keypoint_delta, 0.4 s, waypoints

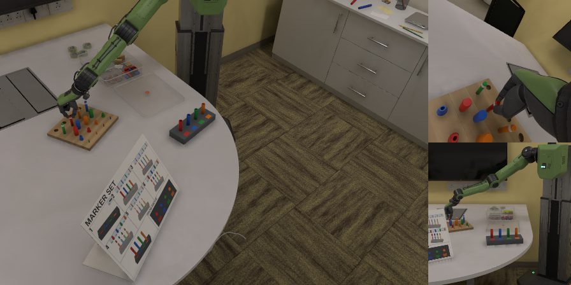R -553 1169 1300, 0 100 0, -99 0 -13, 1, tips 15 34 124, 16 56 125, 6 44 71, -10 40 63. Base. Camera 1247, 6 70 71, 100 -8 0

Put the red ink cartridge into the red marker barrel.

R509451500495501495504501502t501512497i502488496m500500496r500500495
